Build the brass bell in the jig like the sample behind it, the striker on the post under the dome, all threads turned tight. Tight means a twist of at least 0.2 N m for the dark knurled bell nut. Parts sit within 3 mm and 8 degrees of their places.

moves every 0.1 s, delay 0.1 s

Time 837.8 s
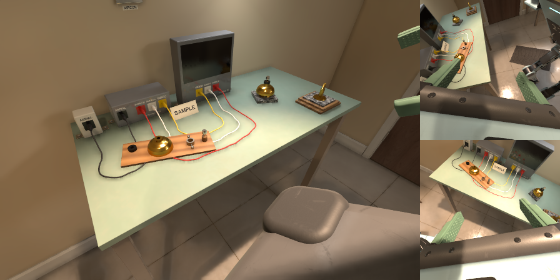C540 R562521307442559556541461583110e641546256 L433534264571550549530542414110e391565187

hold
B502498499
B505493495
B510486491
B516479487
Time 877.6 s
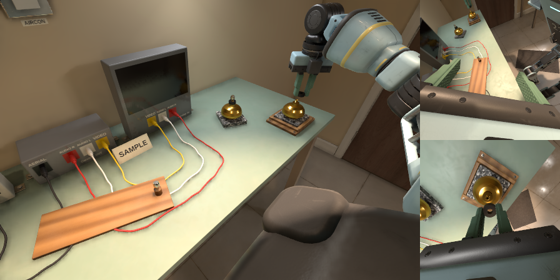C540 R578575396500600499600499492023e604541327 L432535264571550549530542414110e391566187

hold
hold
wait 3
R499501500
hold
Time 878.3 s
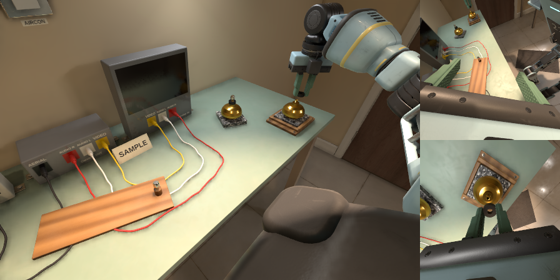C540 R578575396500600499600499493023e604541327 L432535264571550549530542414110e391566187

hold
hold
R500502502
R501504505
R501508509
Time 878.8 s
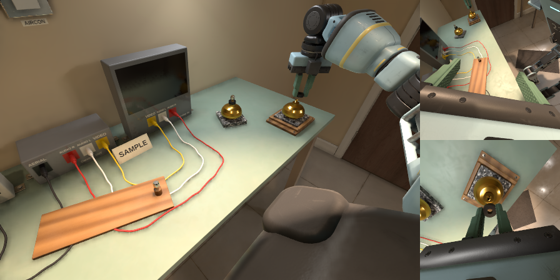C540 R578576397500600499600500493023e604541328 L432535264571550549530542414110e391566187

R501510510
R500509506
R499507501
R500506499
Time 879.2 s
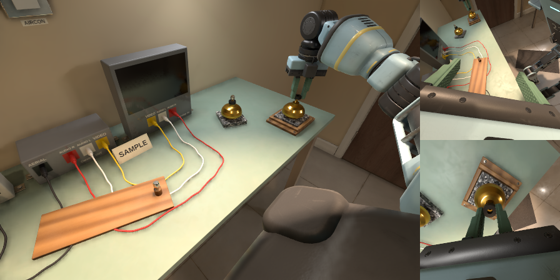C540 R578580400501600499600499493023e601542329 L432535264571550549530541414110e391566187

R500506498
R500505499
R500504500
hold
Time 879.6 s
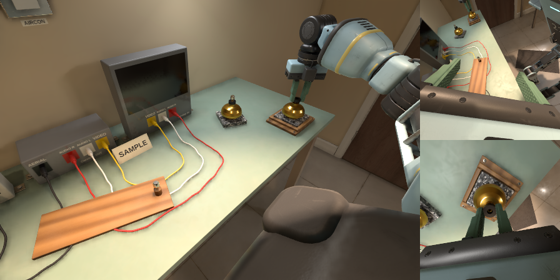C540 R578582400500600499600500493023e602542328 L432535264571550549530542414110e391566187

hold
hold
R499502500500512500500
R500501500500525500500
R500501500500539500500
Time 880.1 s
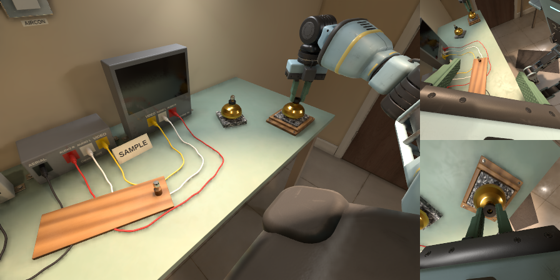C540 R578582400500600500599500486023e602542329 L432535264571550549530542414110e391566187

R500501500501550500500
R500501500501555500500
R500501500500556500500
R500501500500557500500
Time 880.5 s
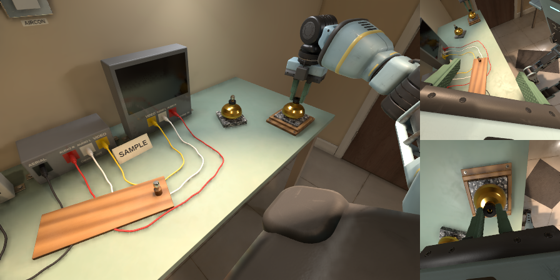C540 R578582400500600500568500426023e602543328 L432535264571550549530541414110e391566187

R500501500500556500500
R500501499500555500500
R500501499500555500500
R500501499500556500500
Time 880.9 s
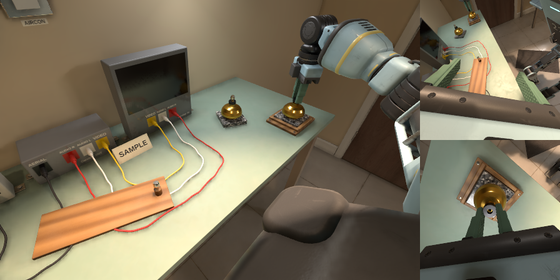C540 R578582400499600500490500401023e602543328 L432535264571550549530541414110e391566187

R500501499500556499500e502497500
R500501499500556500500
R500501499500556500500
R500501499500555500500
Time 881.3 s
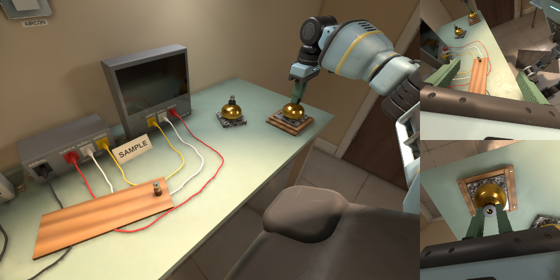C540 R578583400499600501419500442023e603543328 L432536264571550549530542414110e391566187

R500501499500555500500
R500501499500556500500
R500501499500556500500
R499501499500556500500
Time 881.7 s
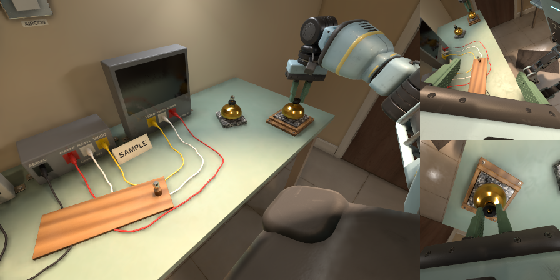C540 R578583400500600501402499522023e603543328 L432536264571550549530541414110e391566187

R499501499500556500500
R499501499500556500500
R499501499500556500500
R499501499500555500500e500497500 Le499500500
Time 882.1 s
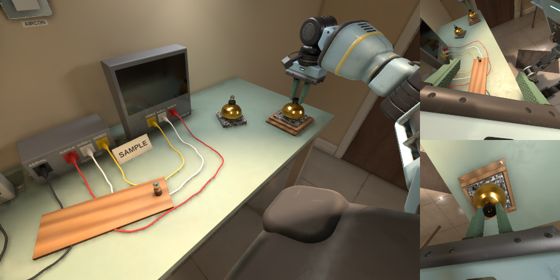C540 R578583400500600501443499582023e602544328 L432536264571550549530541414110e391566187

R499501499500555500500
R499501499500556500500
R499501500500554500500
R499501500500543500500
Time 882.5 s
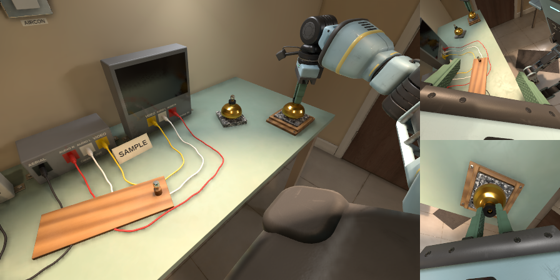C540 R578582400500600500533500594023e603542328 L432535264571550549530542414110e391566187

R499501500500530500500
R499501500500515500500
hold
hold
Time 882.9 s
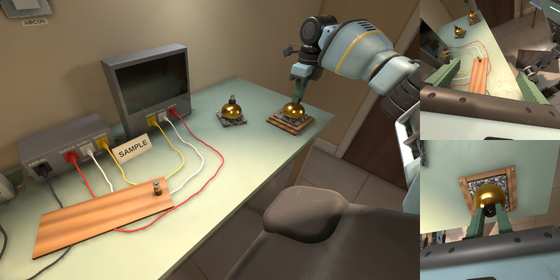C540 R578582400500600500573500569023e602543328 L432535264571550549530542414110e391566187

R499501500500500500514
hold
hold
hold
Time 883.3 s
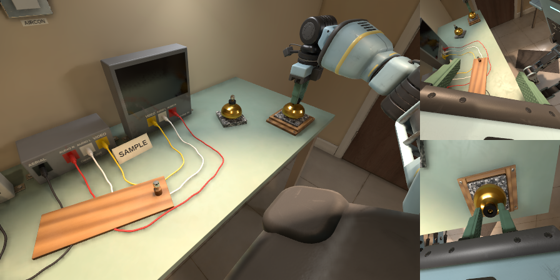C540 R578582400500600500573500568031e602543328 L432535264571550549530542414110e391566187

R500500500500498500500
R500500500500488500500
R500500500500475500500
R500500500500461500500
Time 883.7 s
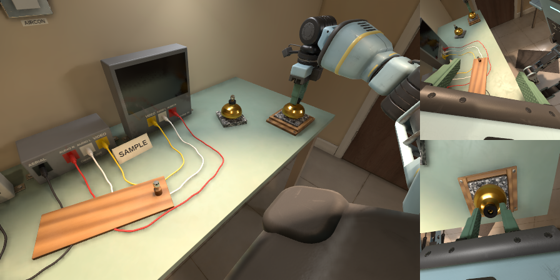C540 R578582399500600500568500574037e602543328 L432535264571550549530541414110e391566187

R501500500500450500500
R501500500500445500500
R500500500500444500500
R500500500499445500500
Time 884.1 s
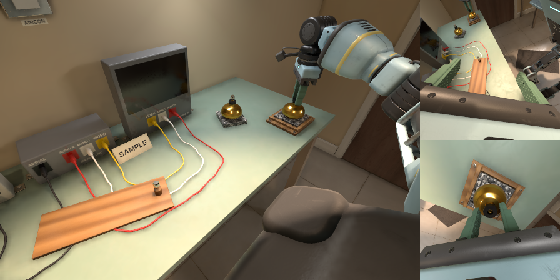C540 R578582399500600501504499600037e603543328 L432535264571550549530542414110e391566187

R500500500499444500500
R500500500499444500500e502497500
R500500500500444500500
R500499500500444501500
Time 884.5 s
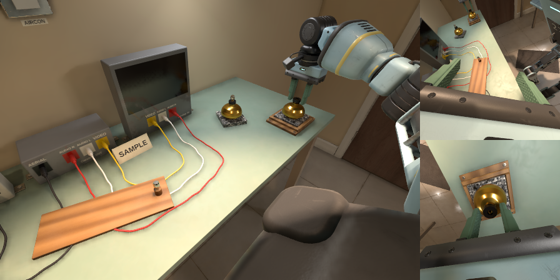C540 R578583399500600500428500569037e603543328 L432535264571550549530541414110e391566187

R500500500499444500500
R500500500499444500500
R499500500500444500500
R500500500500444500500
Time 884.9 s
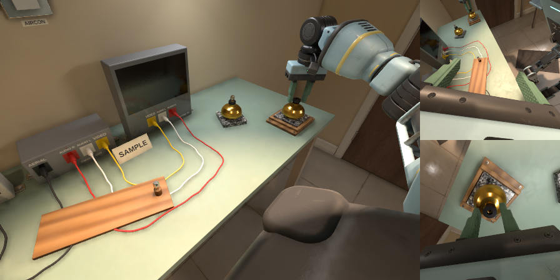C540 R578583400500600500400500492037e603543328 L432535264571550549530541414110e391566187

R500500500499444500500
R500500500499444500500
R500500500500444500500
R500500500500444500500
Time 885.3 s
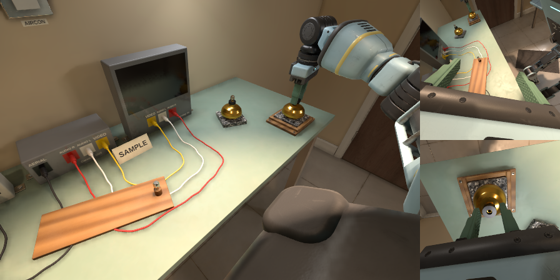C540 R578583400500600500440500420037e602543328 L432535264571550549530541414110e391566187

R500500500500445500500
R500500500499444500500e501497501
R500500500499444500500
R500500500500444501500
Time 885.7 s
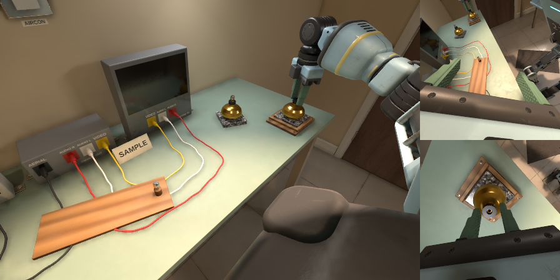C540 R578583399500600499521499402037e602543328 L432535264571550549530542414110e391566187

R500501500500444501500
R500500500500445500500
R500500500500446500500
R500500500500457500500
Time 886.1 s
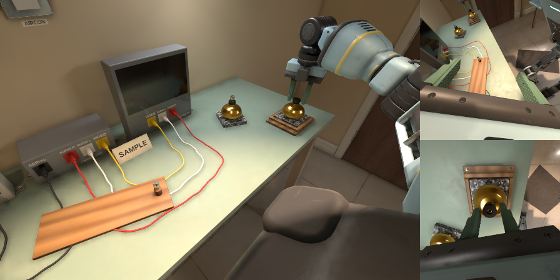C540 R578583400500600500587500451037e602543328 L432535264571550549530542414110e391566187

R500500500500470500463
R500500500500485500500
R500500500500495500500
hold
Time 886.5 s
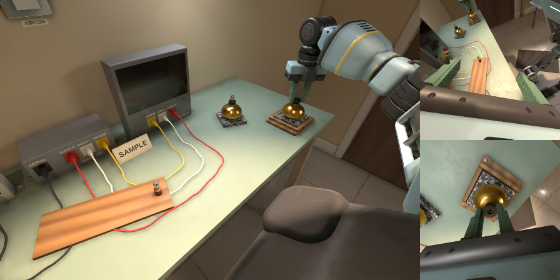C540 R578583399500600500600500497024e602543328 L432535264571550549530541414110e391566187

R500500500500502500500
R500500500500512500500
R500500500500525500500
R500500500500539500500
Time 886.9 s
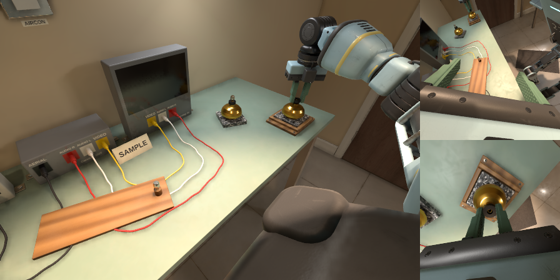C540 R578583399500600500600500494023e602543328 L432535264571550549530541414110e391566187

R500500500500550500500
R500500500500554500500
R500500500500556499500e501497500
R500500500500556499500
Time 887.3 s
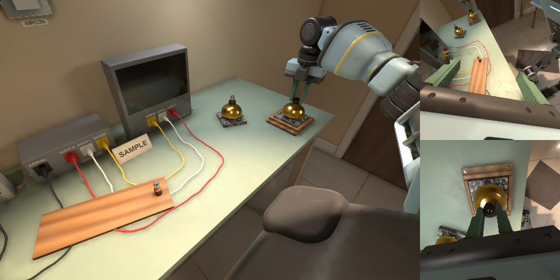C540 R578583400499600499570500428023e602543328 L432535264571550549530541414110e391566187

R500500500501556500500
R500500500500557499500
R500500500500557500500
R500500499501556500500
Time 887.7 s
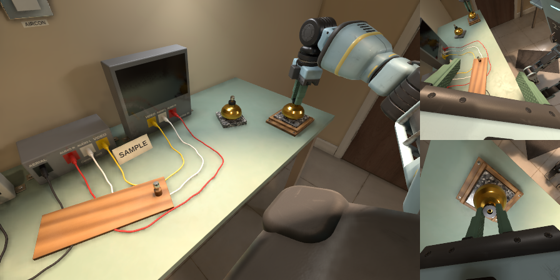C540 R578583400499600500503500400023e602543328 L432536264571550549530541414110e391566186

R500500499500555500500
R500500499500555500500
R500500499500556500500
R500500499500556500500
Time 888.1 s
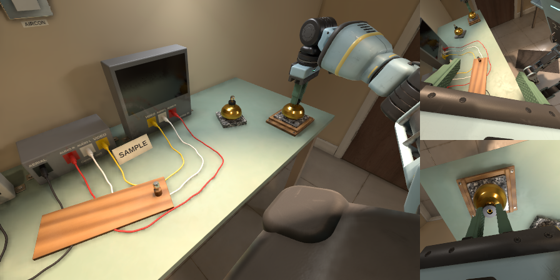C540 R578583400499600501420500440023e603544328 L432536264571550549530541414110e391566186

R500500499500556500500
R500500499500557500500
R500500499500556500500e500497500 Le499500500
R500500499500555499500
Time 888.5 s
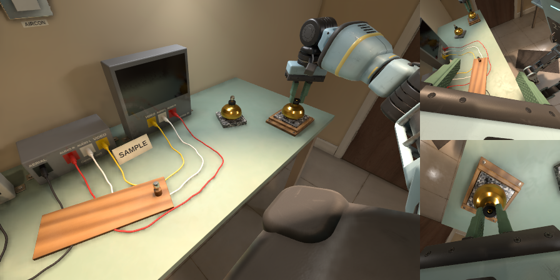C540 R578583400499600501402499521023e603544328 L432536264571550549530541414110e391566186

R499500499500556499500
R499500499500556500500
R499500499500556500500
R499500499500556500500
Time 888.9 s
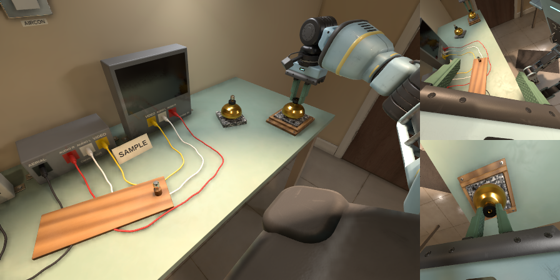C540 R578583400500600501450499587023e603543328 L432535264571550549530542414110e391566186

R499500499500556500500
R499500500500557500500
R499500500500554500500
R499500500500543500500
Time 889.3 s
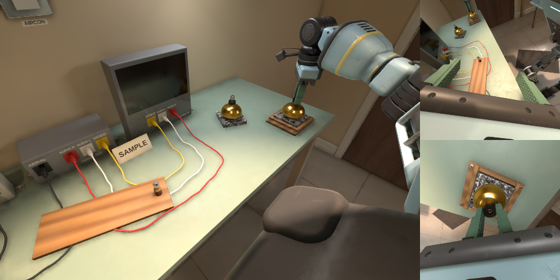C540 R578583400500600500533500594023e602543328 L432535264571550549530542414110e391566186

R499500500500529500500
R499500500500515500500
hold
hold
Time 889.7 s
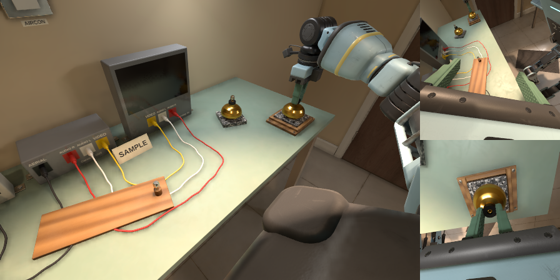C540 R578583400500600500571500570023e602544328 L432535264571550549530542414110e391566186

R499500500500500500514
hold
hold
hold
